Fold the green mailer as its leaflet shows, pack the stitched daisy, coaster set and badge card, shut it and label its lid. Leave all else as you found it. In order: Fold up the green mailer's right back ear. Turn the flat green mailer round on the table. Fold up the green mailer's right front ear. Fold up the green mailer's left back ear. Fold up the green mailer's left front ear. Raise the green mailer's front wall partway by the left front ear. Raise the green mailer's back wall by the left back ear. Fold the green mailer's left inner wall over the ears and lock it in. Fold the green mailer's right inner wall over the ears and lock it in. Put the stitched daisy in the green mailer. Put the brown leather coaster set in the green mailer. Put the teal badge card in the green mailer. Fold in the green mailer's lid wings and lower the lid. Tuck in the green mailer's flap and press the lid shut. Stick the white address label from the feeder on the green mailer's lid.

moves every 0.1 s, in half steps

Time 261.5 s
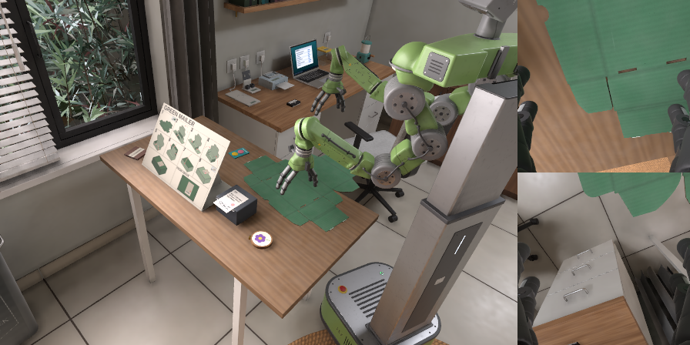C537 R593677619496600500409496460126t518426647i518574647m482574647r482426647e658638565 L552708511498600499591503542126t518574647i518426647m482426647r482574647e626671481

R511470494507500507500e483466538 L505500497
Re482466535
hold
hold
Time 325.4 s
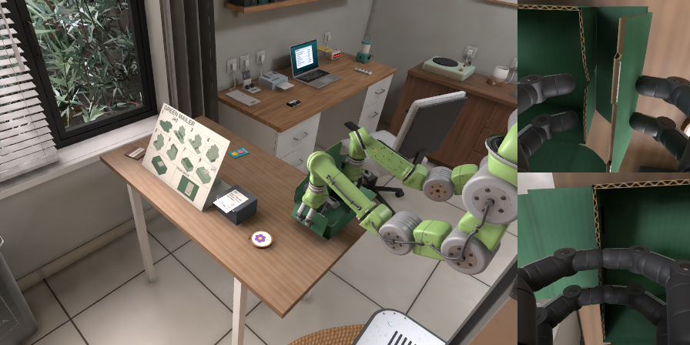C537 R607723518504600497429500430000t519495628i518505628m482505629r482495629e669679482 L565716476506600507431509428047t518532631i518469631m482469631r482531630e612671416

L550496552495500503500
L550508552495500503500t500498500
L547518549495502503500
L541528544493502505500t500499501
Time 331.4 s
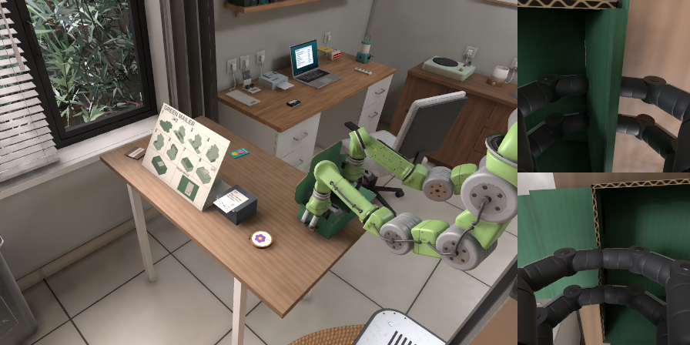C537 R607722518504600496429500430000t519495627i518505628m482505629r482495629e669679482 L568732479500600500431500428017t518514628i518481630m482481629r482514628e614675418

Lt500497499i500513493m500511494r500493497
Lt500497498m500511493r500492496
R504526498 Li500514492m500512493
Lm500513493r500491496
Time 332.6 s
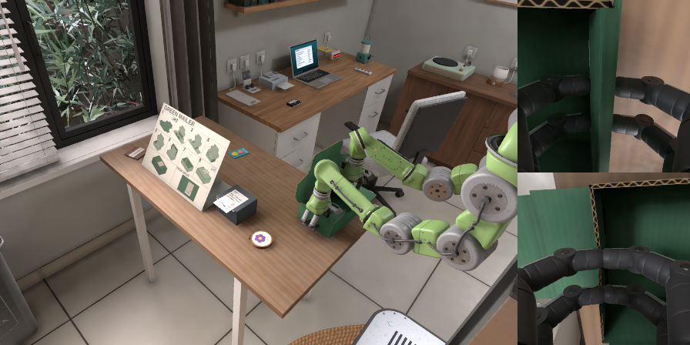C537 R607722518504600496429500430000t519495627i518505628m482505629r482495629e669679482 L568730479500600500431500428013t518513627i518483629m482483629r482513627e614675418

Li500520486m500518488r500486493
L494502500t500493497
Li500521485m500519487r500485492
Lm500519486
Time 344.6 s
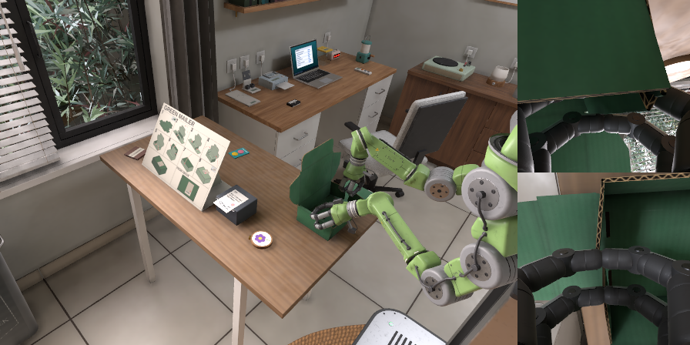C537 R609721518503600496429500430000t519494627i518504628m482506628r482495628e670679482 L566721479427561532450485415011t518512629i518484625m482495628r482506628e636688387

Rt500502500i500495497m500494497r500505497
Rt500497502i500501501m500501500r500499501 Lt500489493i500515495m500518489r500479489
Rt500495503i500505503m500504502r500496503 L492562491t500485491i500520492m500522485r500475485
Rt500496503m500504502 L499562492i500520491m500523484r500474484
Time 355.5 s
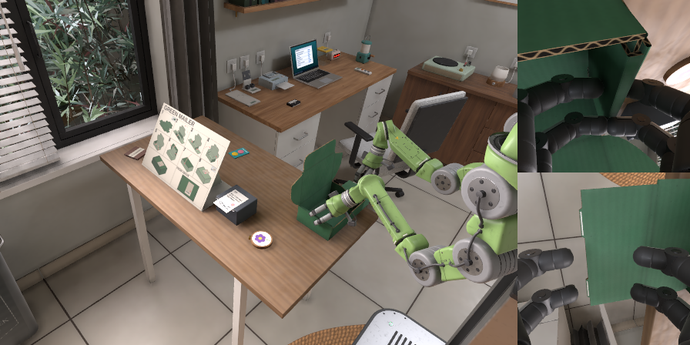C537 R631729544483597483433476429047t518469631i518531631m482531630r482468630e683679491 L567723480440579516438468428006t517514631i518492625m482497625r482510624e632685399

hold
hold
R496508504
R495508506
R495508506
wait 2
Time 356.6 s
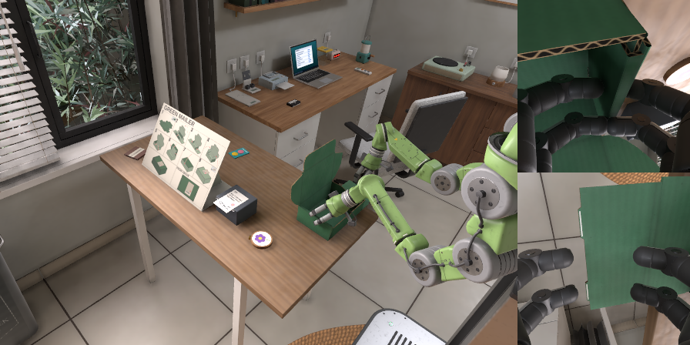C537 R630732544483597483433476429047t518469631i518531631m482531630r482468630e682680491 L567723480440579516438468428006t517514631i518492625m482497625r482510624e632685399

R491538495
R487528491
R482514490
R485508492
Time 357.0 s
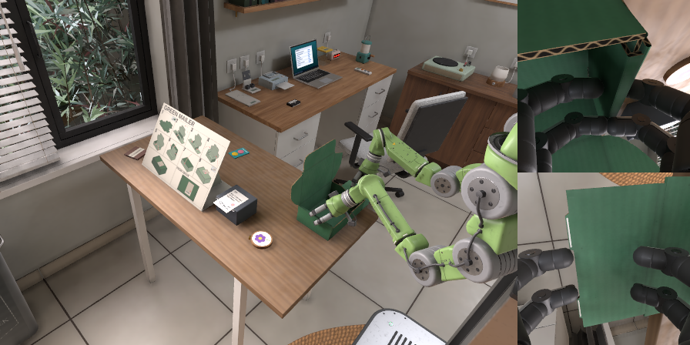C537 R628736541483597483433476429047t518469631i518531631m482531630r482468630e682681490 L567723480440579516438468428006t517514631i518492625m482497625r482510624e632685399

R490504496
R493498499t500502500i500497499m500497499r500503499
R493492499t500505499i500494498m500494498r500507498
R493486499
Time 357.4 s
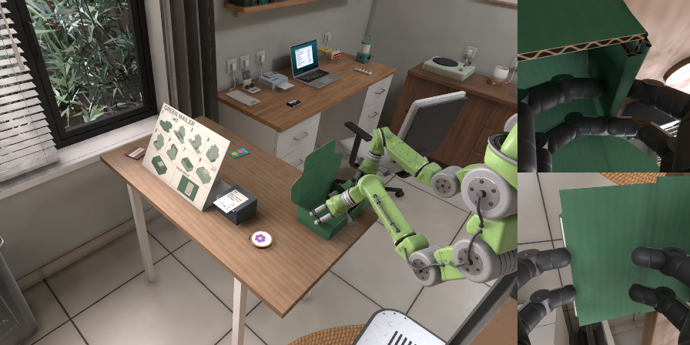C537 R628734541483597483433476429046t518467631i518529630m482529630r482467630e682681489 L567723480440579516438468428006t517514631i518492625m482497625r482510624e632685399

R490482496i500496499r500507498
R487480494m500498500r500507499
R487478491t500503499i500500501m500500501r500505500
R484478488t500502499i500502501m500502501r500504500
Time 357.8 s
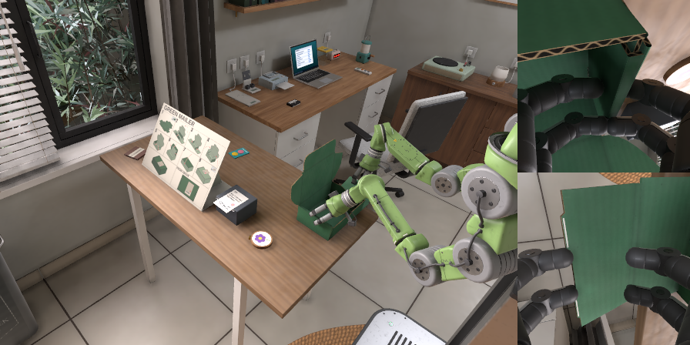C537 R627729540483597484433476430041t518469631i518525629m482525629r482469630e682680489 L567723480440579516438468428006t517514631i518492625m482497625r482510624e632685399

R479478484i500503501r500502500
R473478479t500501500m500503501
R469480475i500502501r500502500
R466484472t500501500r500501500
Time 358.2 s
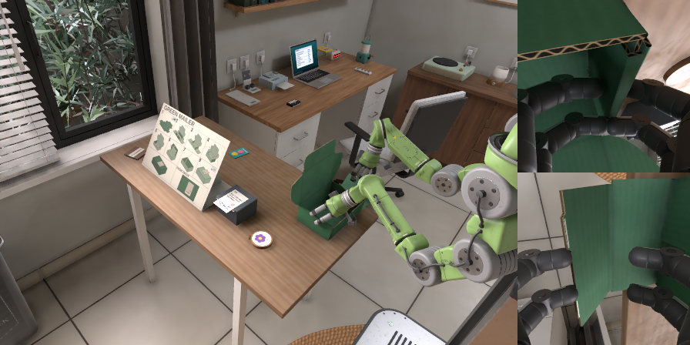C537 R623722536483597484433477429045t518468630i518528630m482528630r482468630e681679488 L567723480440579516438468428006t517514631i518492625m482497625r482510624e632685399

R470492476i500501500m500501500
R502506507i500501500
R535520542
R544542552r500502500
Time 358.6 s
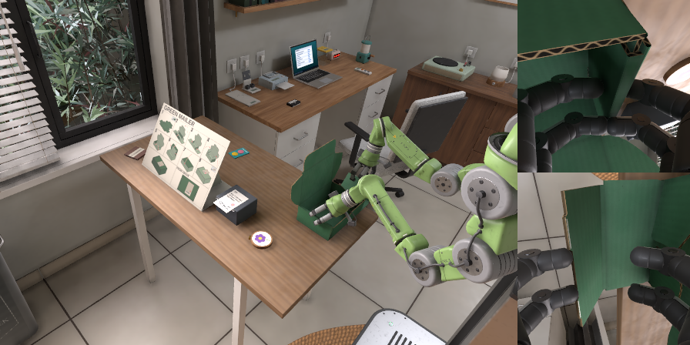C537 R624721537483597483433476429045t518468630i518529630m482529630r482469630e681678489 L567723480440579516438468428006t517514631i518492625m482497625r482510624e632685399

R535562545t500502500i500499500m500499500r500503500
R516572525t500501500i500502500m500502500r500500501
R502570510
R497546503r500498500
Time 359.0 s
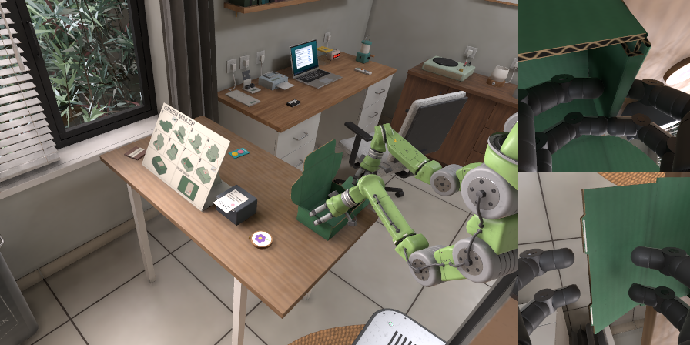C537 R629734542483597482434475429045t518469630i518530630m482530630r482470631e682681491 L567723480440579516438468428006t517514631i518492625m482497625r482510624e632685399

hold
hold
R478508486
R463506470
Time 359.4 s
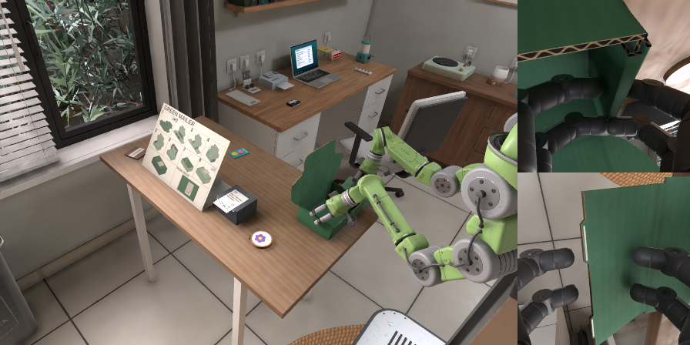C537 R628735541483597483433476429046t518470630i518531630m482531630r482469630e682681490 L567723480440579516438468428006t517514631i518492625m482497625r482510624e632685399

R463498467
R469488475
R473478479501500499500
R472468481503500497500
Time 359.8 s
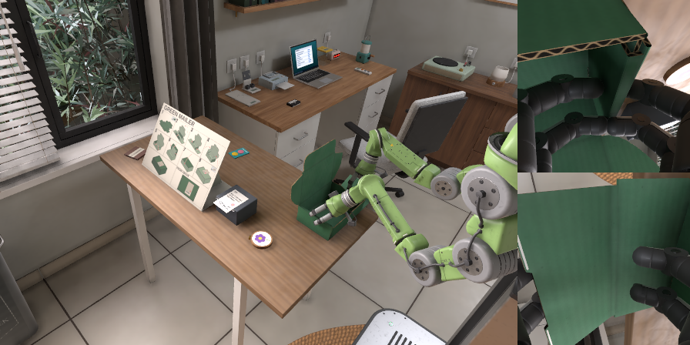C537 R622732534484597484433477429046t518469631i518531630m482531630r482469630e681682487 L567723480440579516438468428006t517514631i518492625m482497625r482510624e632685399

R469460478504500496500
R466456472505500494500r500501500
R461456468507500493500
R457460462506500490500
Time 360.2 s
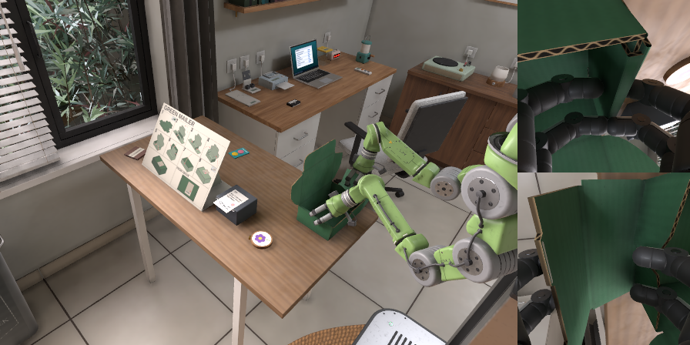C537 R616721528487598489432483429047t518468631i518531630m482531630r482468631e678679485 L567723480440579516438468428006t517514631i518492625m482497625r482510624e632685399

R452470458506500490500
R449478455505500491500r500502500
R448488454
R448498454
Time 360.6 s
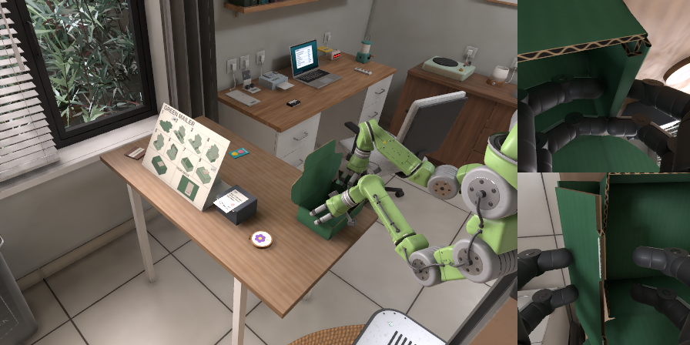C537 R607715519493599493431490428047t518468630i518531630m482531630r482469631e672676482 L567723480440579516438468428006t517514631i518492625m482497625r482510624e632685399

R451512456496500502500
R452522460495500503500
R455530463501500499500
R458534463509498490500
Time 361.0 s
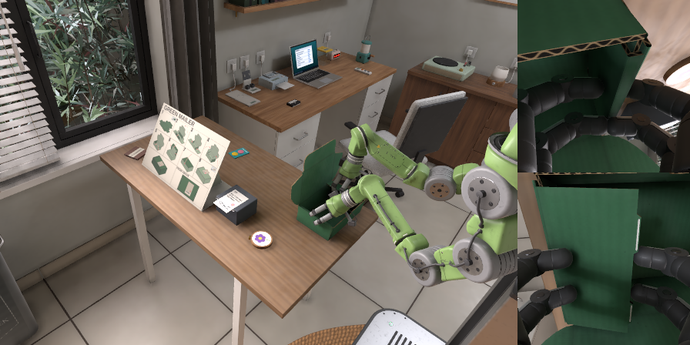C537 R598716509492599493431490428047t518469630i518531630m482531630r482468630e668677480 L567723480440579516438467428006t517514631i518492625m482497625r482510624e632685399

R467548471512498487500
R475552483511500491500t500501501r500502501
R487538494r500500501
R494520500501500499500r500499500
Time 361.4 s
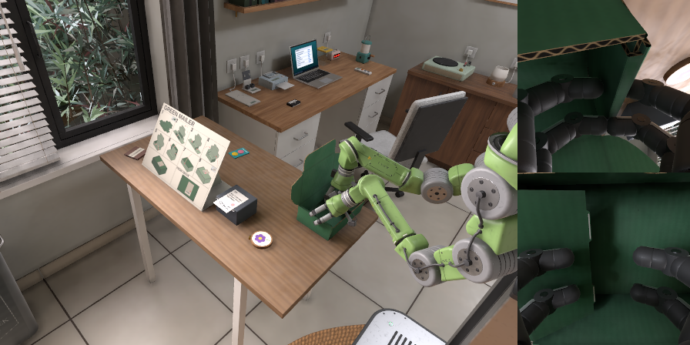C537 R593724504500600501431501427046t518470631i518531630m482531630r482470631e663677477 L567723480440579516438468428006t517514631i518492625m482497625r482510624e632685399

hold
R496508504499500501500
hold
hold
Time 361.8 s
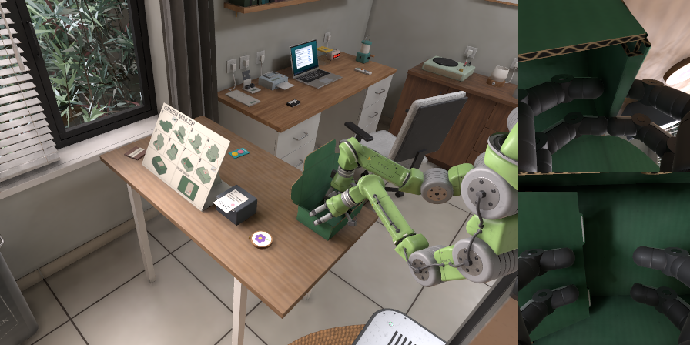C537 R593724504500600501431501428046t518470631i518531630m482531630r482469631e663677477 L567723480440579516438468428006t517514631i518492625m482497625r482510624e632685399

R508472515
R520436528496500502500t500500499
R537430546493500505500
R549444559491500508500t500499500
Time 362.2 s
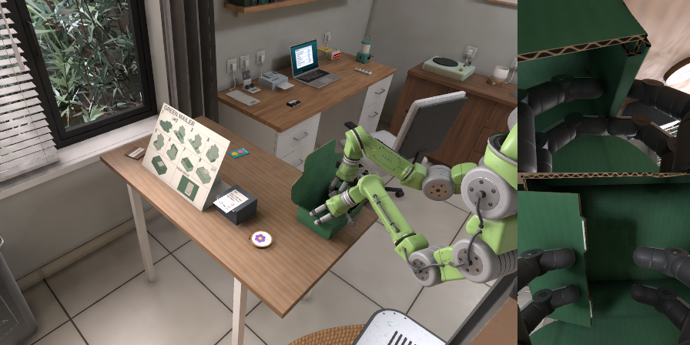C537 R598713509498600499431498427045t518470630i518531630m482531630r482469631e666674479 L567723480440579516438468428006t517514631i518492625m482497625r482510624e632685399

R557456569489500509500
R561466573489500509500t500499500
R564484575488500511500
R566502577485500511500
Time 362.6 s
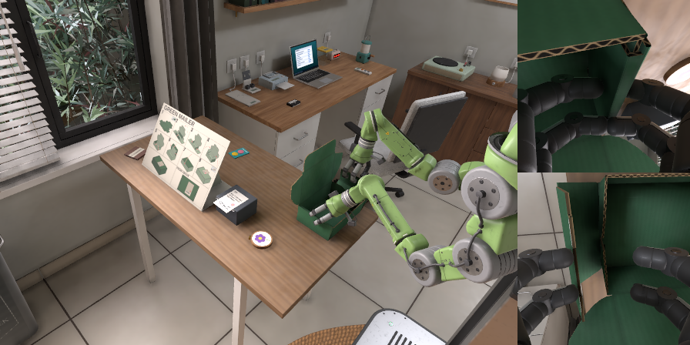C537 R611704523490599491432487428047t518469630i518531630m482531630r482469631e673672485 L567723480440579516438468428006t517514631i518492625m482497625r482510624e632685399

R569514579485500511500
R567518578487500512500
R561526570487500512500
R548538558485500514500
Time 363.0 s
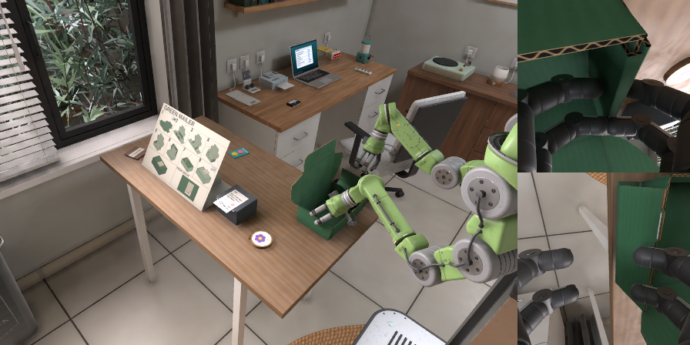C537 R625706538481596480434472430047t518469630i518531630m482531630r482469631e680672492 L567723480440579516438468428006t517514631i518492625m482497625r482510624e632685399

R519560530484500515500
R492574501485500514500
R464562471488500511500
R443538450492500509500
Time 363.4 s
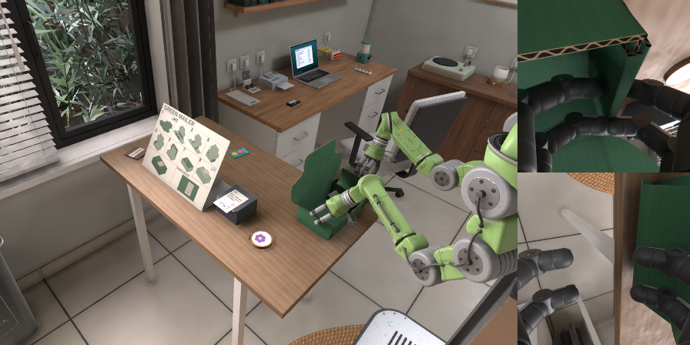C537 R625718538471591470438458434047t518469630i518531630m482531630r482469631e682678493 L567723480440579516438468428006t517514631i518492625m482497625r482510624e632685399

R432528438492500509500
R432528435489502509500
R435524440491502508500
R442516448497500503500m500500501
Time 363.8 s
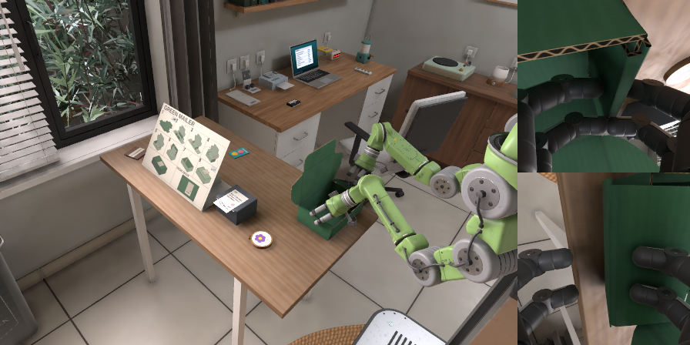C537 R612721524466587464440450437046t518469630i518531630m482531630r482469631e681682488 L567723480440579516438468428006t517514631i518492625m482497625r482510624e632685399

R449510455503500497500
R455508460507500493500i500500501
R469516472515500486500
R481524486521500479500t500502500i500498500r500503500
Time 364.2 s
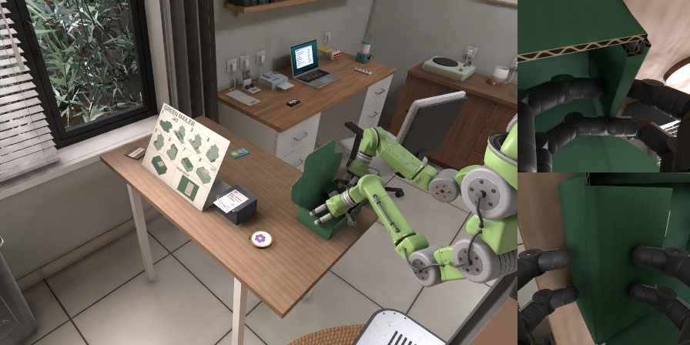C537 R604723516470591469438457434047t518469630i518531630m482531631r482469631e678682484 L567723480440579516438468428006t517514631i518492625m482497625r482510624e632685399

R490528496525500474500t500504500i500500501r500505500
R493530502527500473500t500506500i500500501r500505500
R496530504524500476500t500501500i500499500m500499499r500501500
R496530504521500479500t500503499i500493498m500493498r500504498
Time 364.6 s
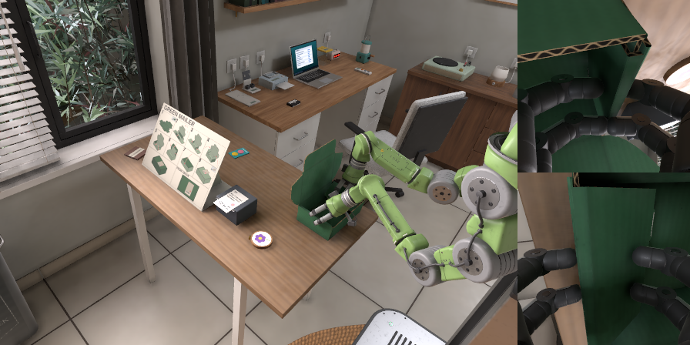C537 R604727516487598487432482429042t518472630i518531631m482531631r482472631e674681482 L567723480440579516438468428006t517514631i518492625m482497625r482510624e632685399

R498530506519500482500i500492498r500505498
R499528507516500485500i500494499
R502526507511500488500t500502500
R503522508507500493500t500504499i500496499m500496499r500505499
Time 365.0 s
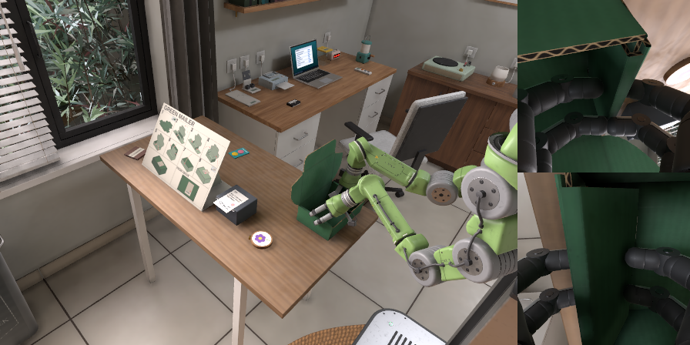C537 R605731516498600499431498428034t518475629i518525629m482525629r482476629e672681480 L567723480440579516438468428006t517514631i518492625m482497625r482510624e632685399

R502514510504500496500t500504499i500495499m500495499r500506499
R502506510t500504499i500494499m500495499r500505499
R501500508t500503500i500494499m500494499r500505499
Rt500504500i500493499m500494499r500505499
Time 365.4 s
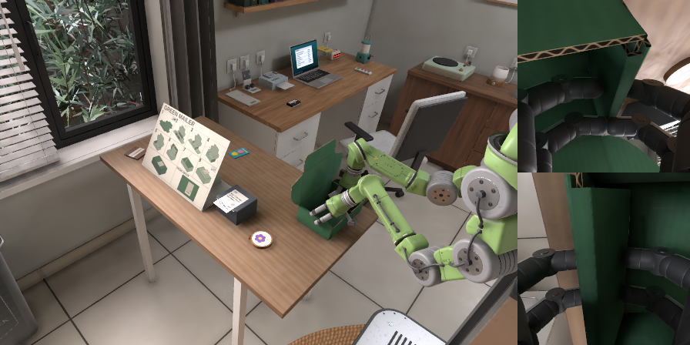C537 R606732518500600501431500428025t518480629i518521628m482521628r482481628e672681480 L567723480440579516438468428006t517514631i518492625m482497625r482510624e632685399

Rt500504499i500493498m500493498r500506498
Rt500505499i500492498m500493498r500507498 L497506503500500500500
Rt500505498i500492497m500492497r500509497
R497506500t500506498i500492497m500492497
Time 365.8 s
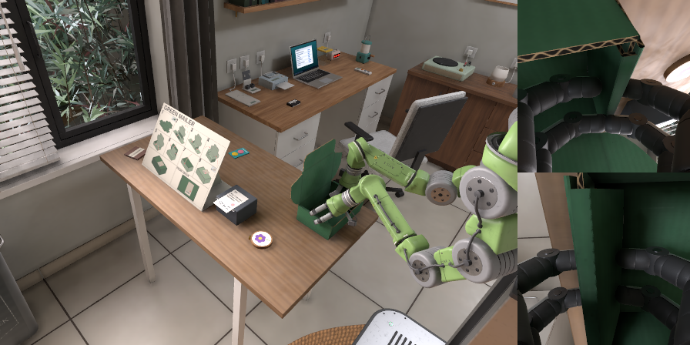C537 R606732518500600501431500428019t518483629i518517628m482517628r482483628e672681480 L567722480440578517438468428007t516513632i518491627m482496627r482507627e632686398

Ri500491497m500492497r500510496 Li500515489m500522484r500473484
Rt500506497i500491496m500491496r500511495
Rt500507497i500490496m500491496r500512495
R500506497i500490495m500491495r500513494 L503524497493498493500
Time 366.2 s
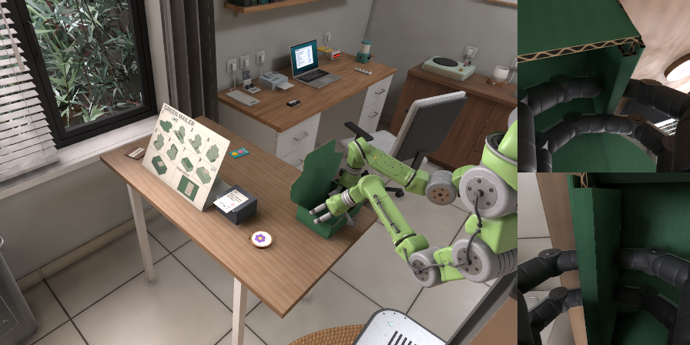C537 R606732519500600500431500428016t518484628i518515628m482515628r482483628e672681480 L567722480439578518438468428007t516513632i518491627m482496628r482507627e632685398

R500506500499498499500t500507497i500490495m500491495r500513494 L505544494488496489500
R500504500t500507497r500513494 L508554491485496487500
R499502501t500506497i500491495m500492496r500513493
R499502501r500513493 L508554488m500522487r500473487
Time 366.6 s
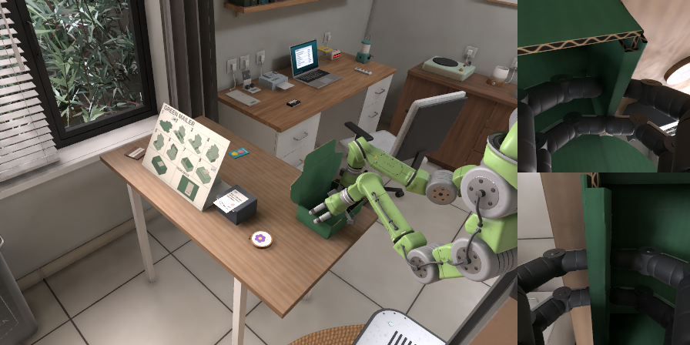C537 R606732519500600500431500428008t518487628i518511627m482511626r482487628e672681480 L567723480442580514438468428006t516513632i518491626m482496626r482508625e631685400

Rt500505497i500492496m500493497 L508552488
Rt500510496i500488495m500489496r500517492
Ri500487494m500488495r500518491
Rt500510495i500486493m500487494r500519489
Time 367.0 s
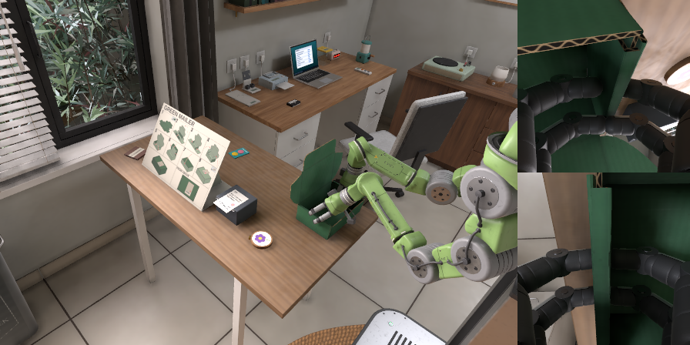C537 R607732519500600500431500428005t518489628i518510628m482510627r482488629e672681480 L567723480442580514438468428006t516513632i518491626m482496626r482508625e631685401

R496504499t500511493i500485491m500486492r500519487
Ri500484490m500485491r500520486
R496504502t500506496i500491495m500492496r500511494 Lt502485488i500510494m500518491r500476491
R496504504500502500500t500499500i500499500m500499500r500501500 Lt502488490i500507496m500515494r500479494
R496502504506506505500i500501500m500501500r500499500 Lt502489491i500504497m500513495r500481495
R496496504518508513500t500498500i500502500m500502500r500498500 Lt501490492i500502498m500512496r500483496
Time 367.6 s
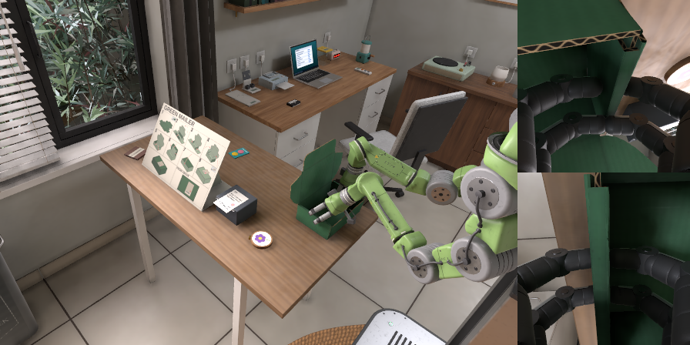C537 R607731519499600501430500429007t519488629i518511629m482511628r482488629e673681480 L567722480442580514438468428007t518514632i518491626m482496626r482508625e631685401

R499490504527510518500t500498500i500502500m500502500r500498500 Lt500491493i500501499m500510498r500484498
R500490503528510519500t500498500i500503500m500502499r500497500 Lr500485498
R499490501530510521500t500498500r500498500 Lt500492494i500499500m500509499r500486499
R499492501530508521500 Lt500493494
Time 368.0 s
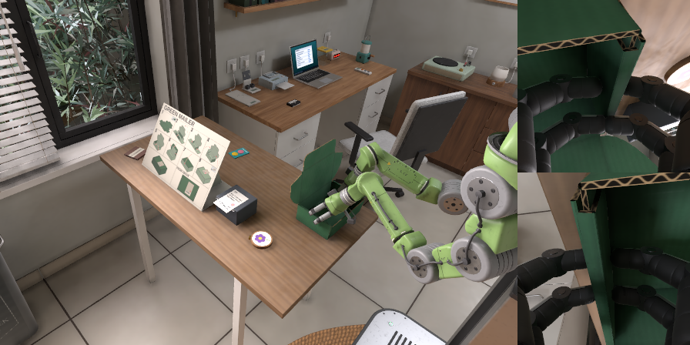C537 R606729520487597519425503434012t519486629i518513629m482514629r482486629e682686473 L567722480442580514438468429007t518514632i518491626m482496626r482508625e631685401

R500492500530508521500m500500499 Lm500508499
R500490500531508519500
R501488501531510519500 Lt500493495r500487500
R501488501532508518500 Li500499501
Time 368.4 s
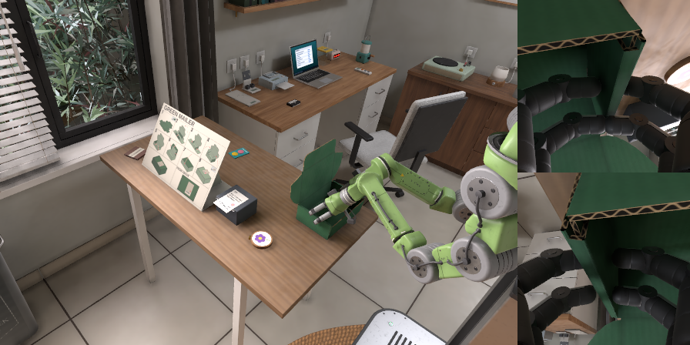C537 R607724521473586544420505441014t519485629i518514629m482515628r482485629e693689466 L567722480442580514438467429008t518514632i518490626m482496626r482508625e631685401

R501490499532508518500m500499500
R501490499532508518500m500498500
R499492501525506514500
Rt500499501i500501501m500501502r500499501
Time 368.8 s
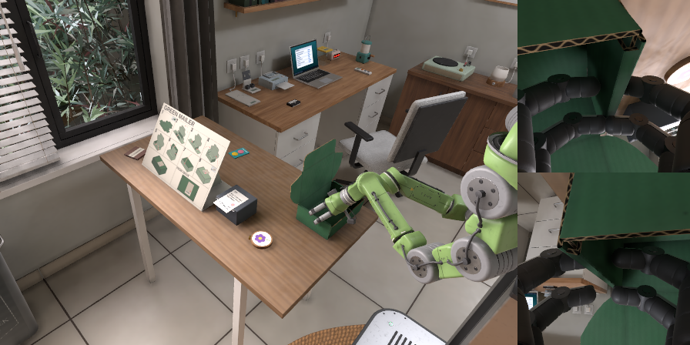C537 R607721521466571562416507446014t519485629i518514629m482514628r482485629e701690463 L567722480442580514438467429009t518514632i518489627m482496626r482508625e631685401

Ri500502501m500502502
R499506501500500500500t500499501m500503502r500498501
Rt500505501i500497501m500497501r500504501
hold
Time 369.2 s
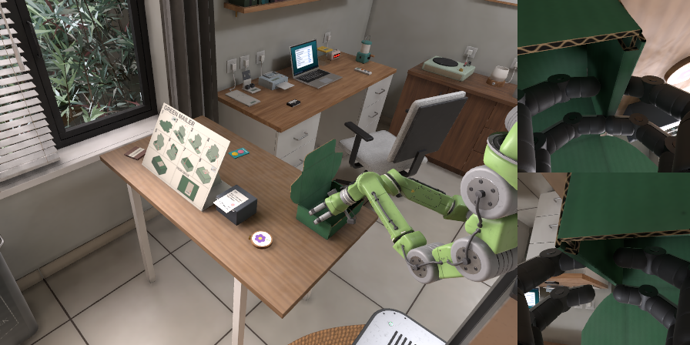C537 R607720521466570563416507447015t519485630i518515630m482515630r482484630e702690463 L567722480442580514438467429009t518514632i518489627m482496626r482508625e631685401

Rt500505500i500496501m500495500r500505500
Rt500499500i500495500m500495500r500505500
Ri500495500m500495500r500505500
Ri500500499m500495500r500505500
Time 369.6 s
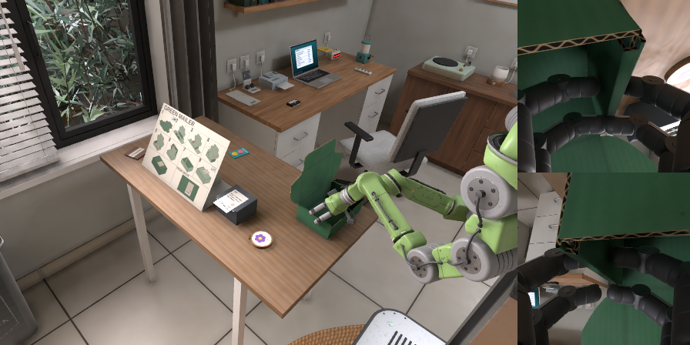C537 R607720520466570563416507447009t519486631i518511631m482509630r482491631e702690463 L567722480442580514438467429009t518514632i518489627m482496626r482508625e631685401

Ri500501499m500495500r500505499
Rt500503498i500497498m500499499r500502498
R497506503t500505498i500492497m500496497r500505497
Rt500507496i500489495m500492494r500508494
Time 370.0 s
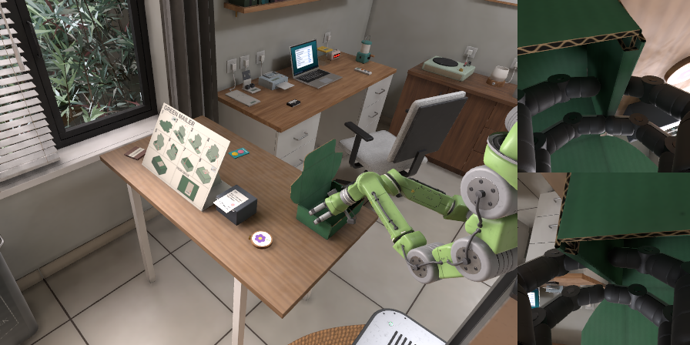C537 R607720521466570563416507447008t519487630i518511630m482507630r482494630e702690463 L567722480442580514438467429009t518514632i518489627m482496626r482508625e631685401

Ri500488495r500508495
hold
R497514503498502496500
R497528503495502493500i500489494
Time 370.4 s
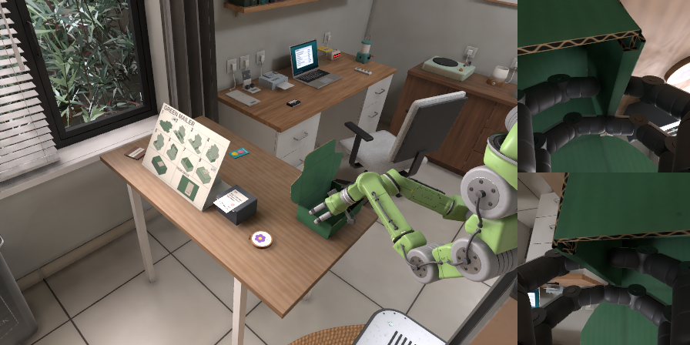C537 R607721520467570563416508447007t519487630i518510630m482506629r482494629e701690463 L567722480442580514438467429009t518514632i518489627m482496626r482508625e631685401

R497542503490500491500
R499550501484498488500
R501554501485500487500
R504552501490500491500
